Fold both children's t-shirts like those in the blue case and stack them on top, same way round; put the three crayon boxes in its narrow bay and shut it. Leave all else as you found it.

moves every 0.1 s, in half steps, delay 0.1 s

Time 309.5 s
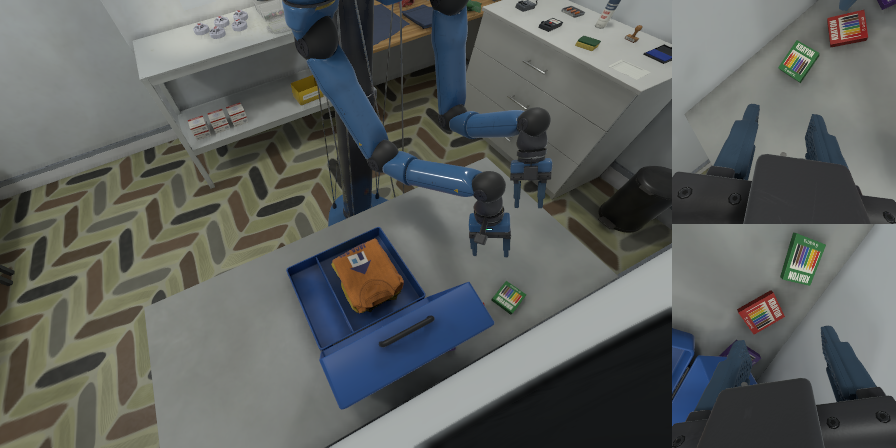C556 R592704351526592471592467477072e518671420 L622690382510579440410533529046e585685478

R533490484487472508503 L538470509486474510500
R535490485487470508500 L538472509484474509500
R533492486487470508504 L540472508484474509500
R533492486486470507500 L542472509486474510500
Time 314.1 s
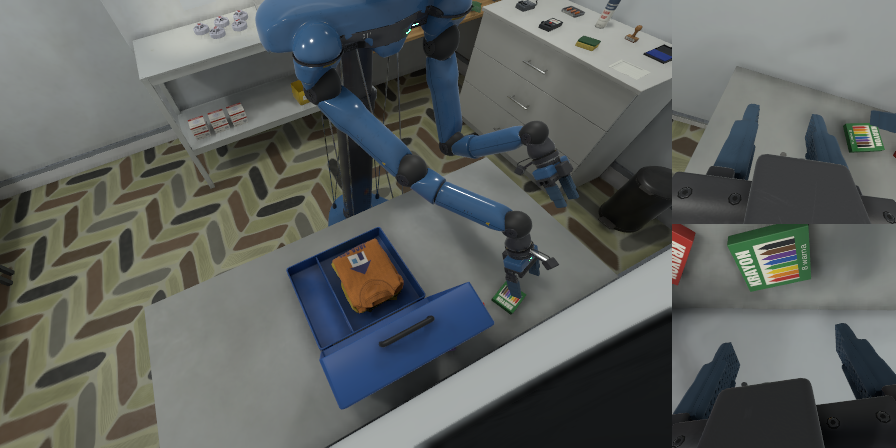C556 R622733338535586462573500568093e539677409 L657702390545557431416500445046e593717480

R499538502e500540500 L500538500e500538500
R500540500e500538500 L499538502e500538500
R500540500e500538500 L499540502e500540500
R500538500e500540500 L500540500e500540500
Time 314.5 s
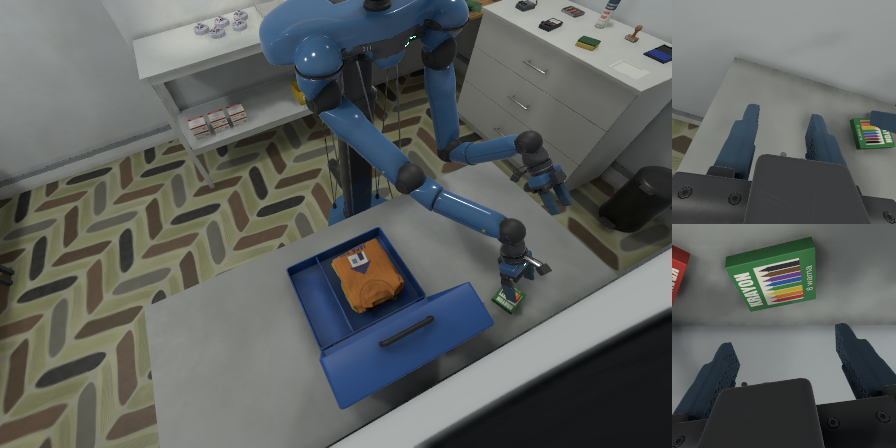C556 R622743338535586462573500568093e539688409 L657712390545557432416500445046e593728480

R500538500e500540500 L500538500e501540498
R500536500e500542500 L500536500e502540497
R500530500e500544500 L500530500e504538493
R500520500e499534502 L500520500e504528493
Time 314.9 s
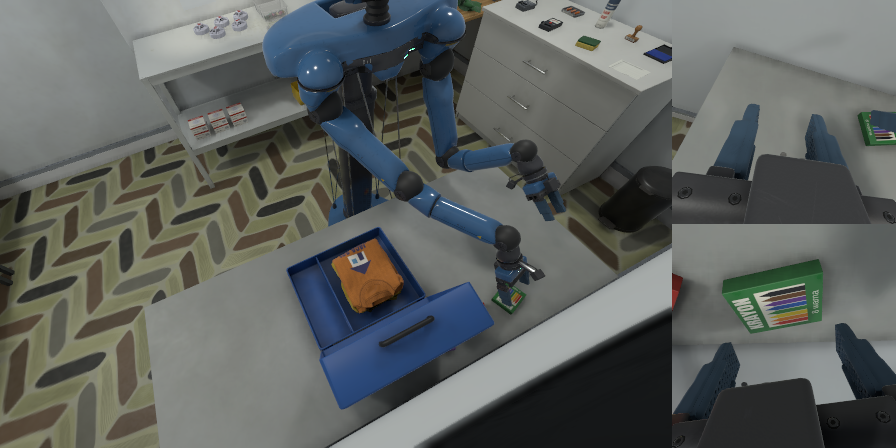C556 R622750338535586462573500568093e539695409 L657719390545557432416500445046e593735480

R499510502
L499502502
hold
hold
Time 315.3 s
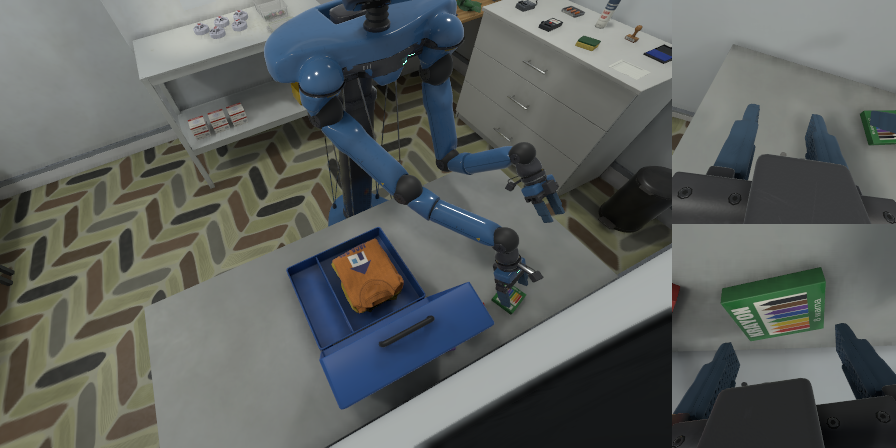C556 R622752338535586462573500568093e539699409 L657721390545557431416500445046e593739479

hold
hold
R501506498
R501510498
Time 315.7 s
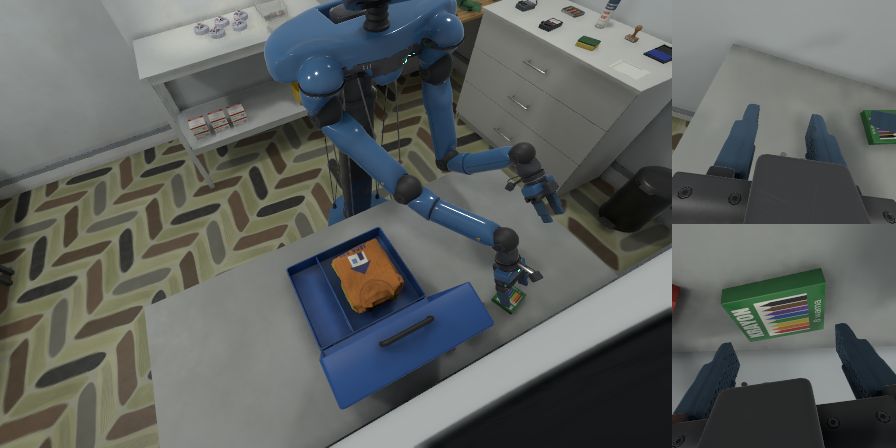C556 R622752338535586462573500568093e539699409 L657721390545557431416500445046e593739479

R502514497
R503518495500498500500
R502516497
R501512498
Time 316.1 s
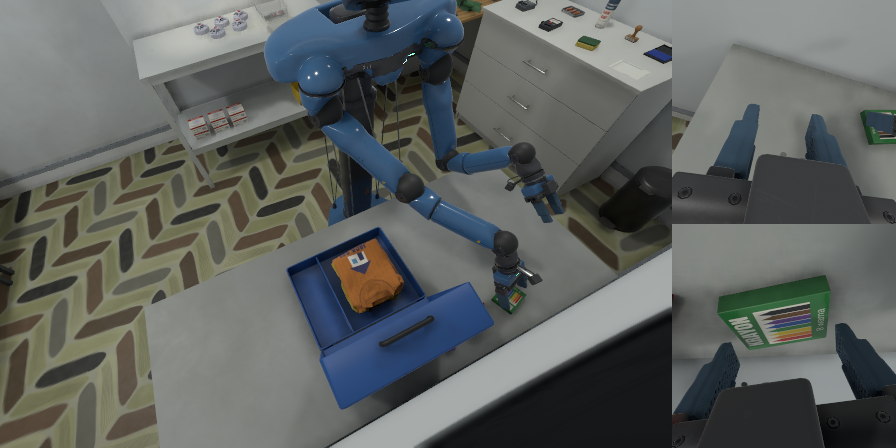C556 R623756337535586463573500569093e540696408 L657721390545557431416500445046e593739479

hold
hold
hold
hold
R500502500
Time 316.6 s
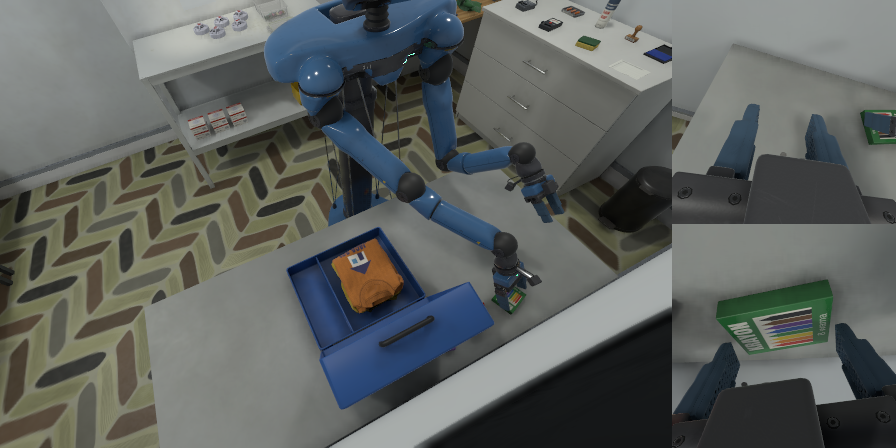C556 R623757337535586463573500569093e540695408 L657721390545557431416500445046e593739479

R500506500
R500508500
R501510498498498499500
R501512498
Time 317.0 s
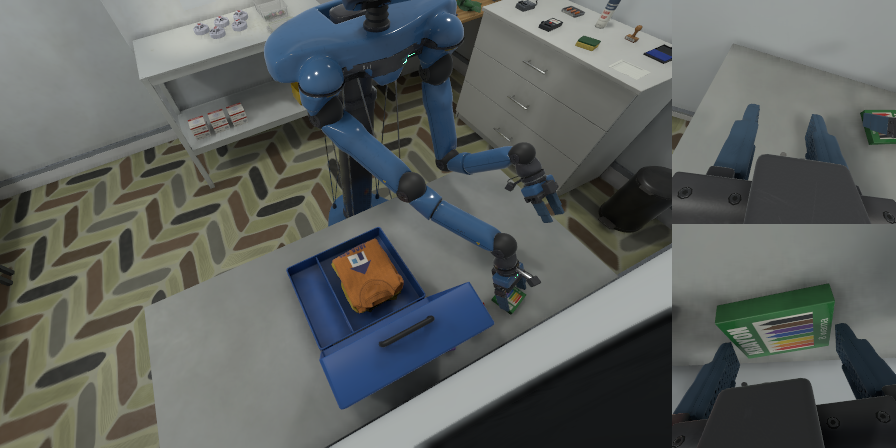C556 R623758337535586462573500569093e540694408 L657721390545557431416500445046e593739479

R500512500
R500510500
R500508500
R500504500
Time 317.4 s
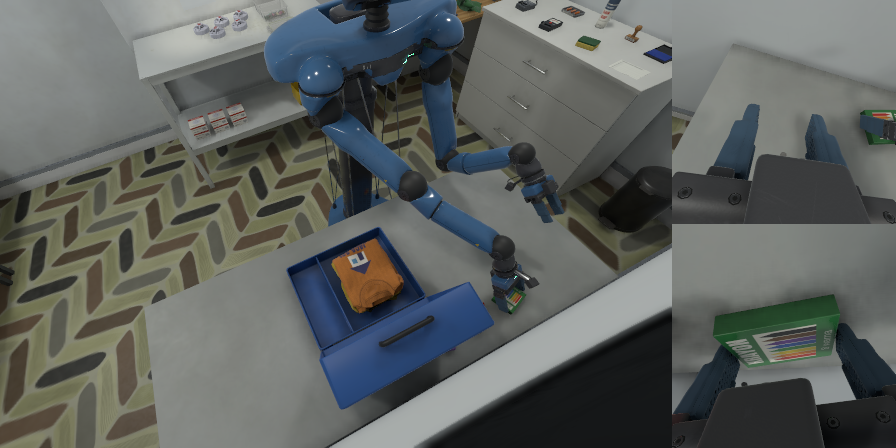C556 R623761337536585462572500569093e541692407 L657721390545557431416500445046e593739479

hold
hold
hold
R500500500500500500497
hold
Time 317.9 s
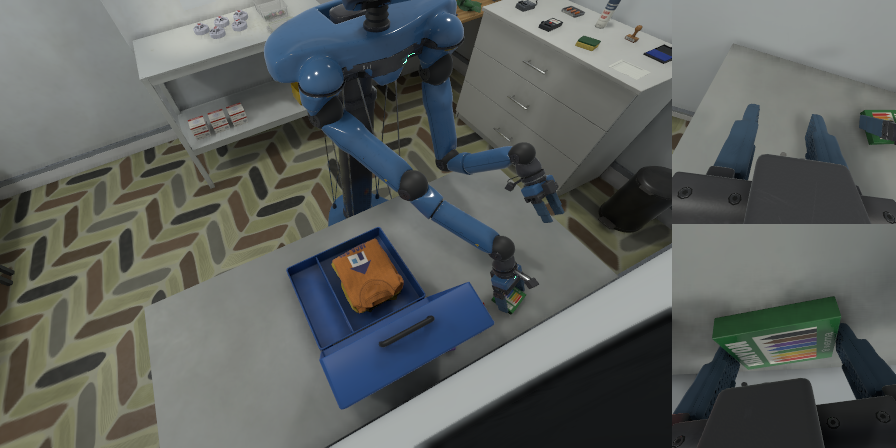C556 R623761337536585462572500569093e541691407 L657721390545557431416500445046e593739479

hold
hold
R500498500500500500497
hold
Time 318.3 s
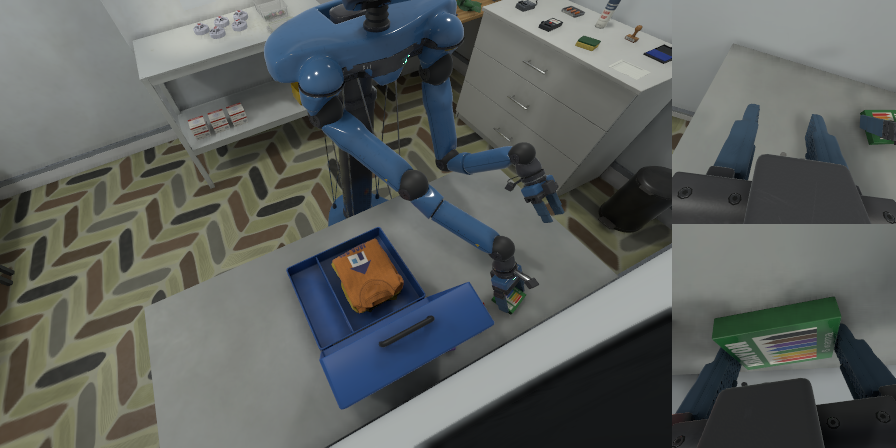C556 R623761337536585462572500569088e541691407 L657721390545557431416500445046e593739479

R500498500500500500497
hold
R500498500500500500497
hold
hold
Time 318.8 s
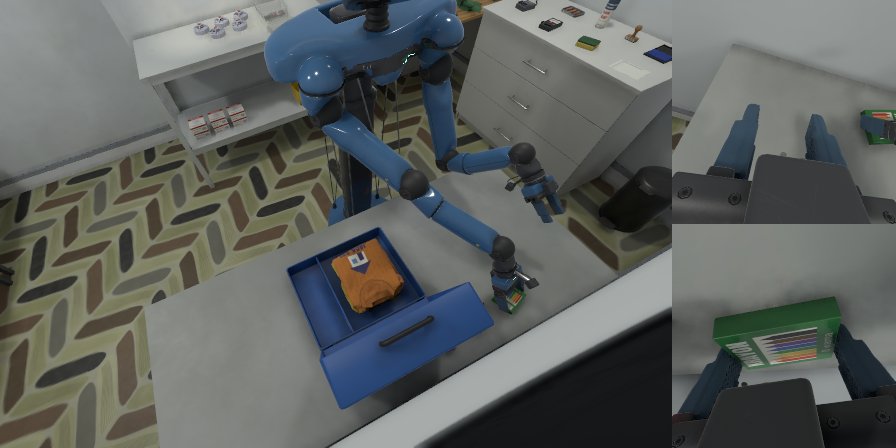C556 R624761337536586462572500569087e542690406 L657721390545557431416500445046e593739479

R499496502 L500494500
R499484502500500500497e496494502 L500484500e501484498
R500468500e500468500 L497468501e500468500
R500452500e496468502 L499454502e502458497
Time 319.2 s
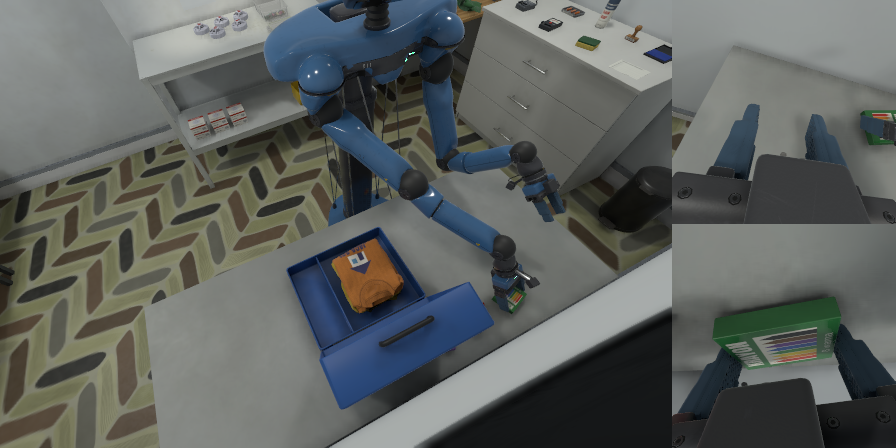C556 R624759337536586462572500569087e541690407 L657718390545557432416500445046e594737479

R496450502e494478505 L499448502e503458495
R499454502e496470502 L500454500e502458497
R500460500e500462500 L500460500e500460500
R500462500e500460500 L500462500e500460500
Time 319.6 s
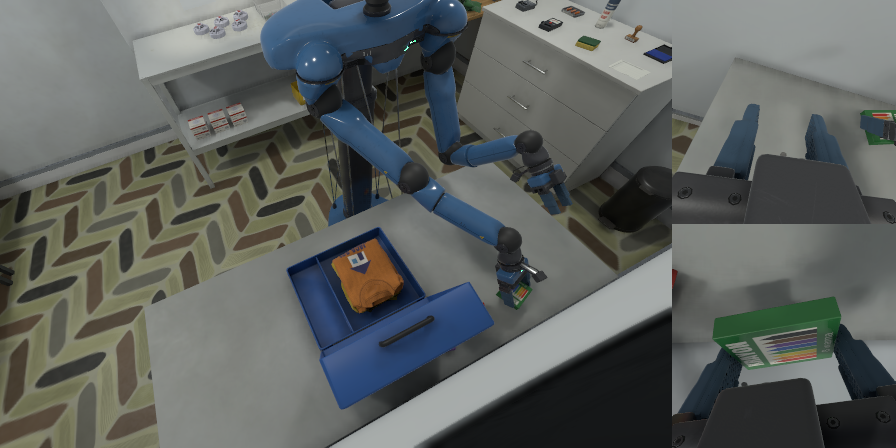C556 R623747337536586463572500569087e541681407 L657707390545557432416500445046e594726478

R500468500e502452497 L500468500e497462505
R500482500e505456496 L499484502e496474507
Re502478497 L499496502e497490505
hold
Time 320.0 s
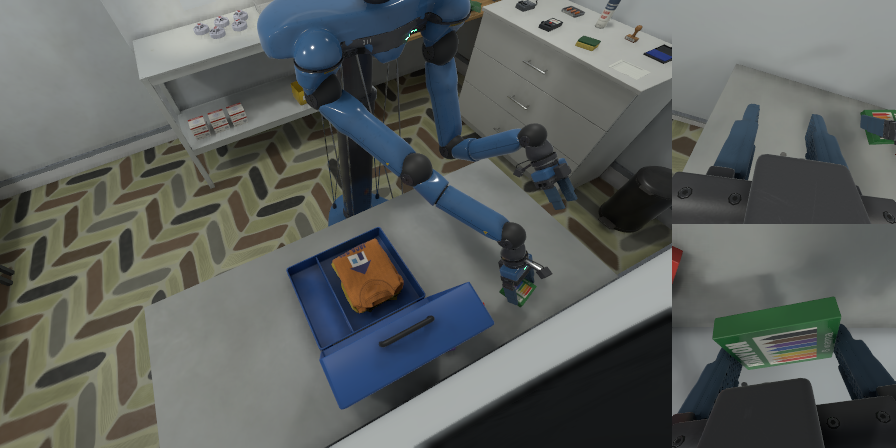C556 R623743337536586462572500569087e541673407 L657703390545557432416500445046e594721479

hold
hold
R490494508500502500500
R480488515500504500500
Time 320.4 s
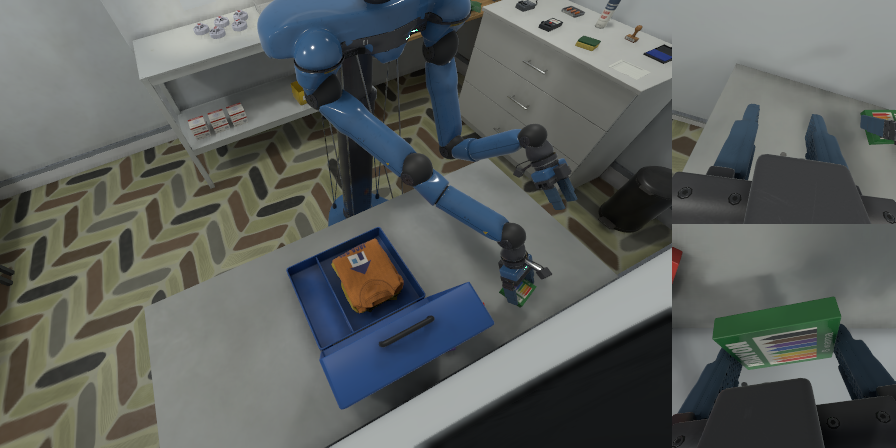C556 R623743337536586462572500569087e541673407 L657703390545557432416500445046e593721479

R473486523498506499500
R464480529498510499500
R452478535498512499500
R443474538498514499500
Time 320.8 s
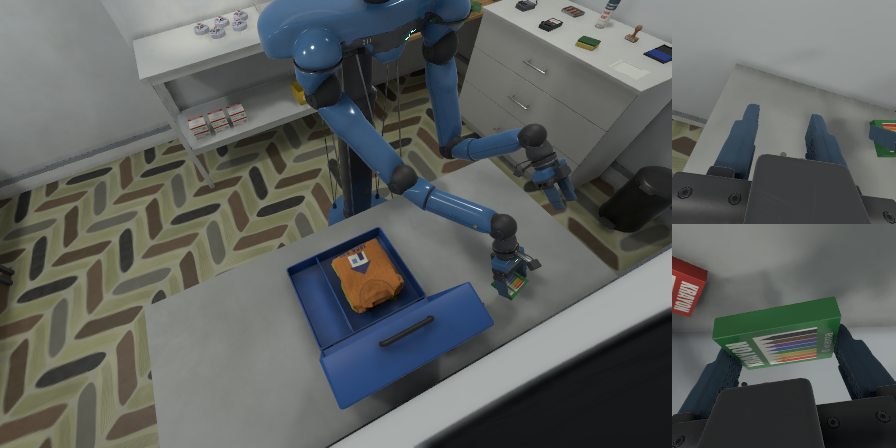C556 R616739342534585460576500564087e534691413 L657703390545557431416500445046e593721479

R430470542498516499500
R420468543498518499500
R415470539498520499500
R414474534498520499500
